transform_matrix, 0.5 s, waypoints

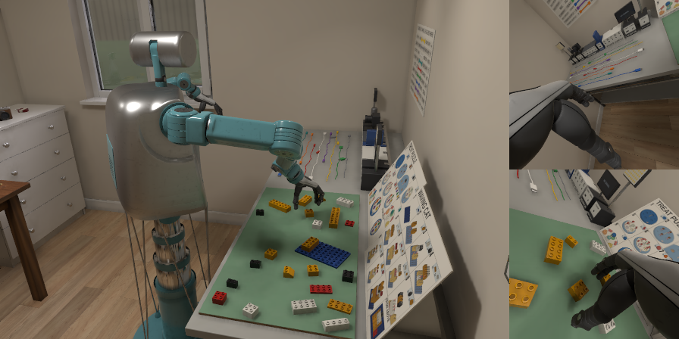R 506 -200 67, -1 0 -100, 100 -5 -1, 78, tips 15 0 124, 23 93 126, 7 93 126. L 350 446 276, 0 0 -100, -100 0 0, 96, tips 15 12 123, 21 -106 124, 4 -106 125. Base. Camera -228 -1336 781, 38 84 -39, 90 -43 -3
right matrix: 0.052 0.999 -0.007 0.506 0.999 -0.052 -0.002 -0.200 -0.003 -0.007 -1.000 0.067; gripper: 0.078; thumb: 0.015 0.000 0.124; index: 0.023 0.093 0.126; middle: 0.007 0.093 0.126
left matrix: -0.001 -1.000 -0.001 0.350 -1.000 0.001 -0.001 0.446 0.001 0.001 -1.000 0.276; gripper: 0.096; thumb: 0.015 0.012 0.123; index: 0.021 -0.106 0.124; middle: 0.004 -0.106 0.125
base: 0.000 0.000 0.000

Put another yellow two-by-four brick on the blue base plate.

right matrix: -0.504 0.864 0.000 0.564 0.864 0.504 0.002 -0.095 0.002 0.001 -1.000 0.064; index: 0.024 0.093 0.126
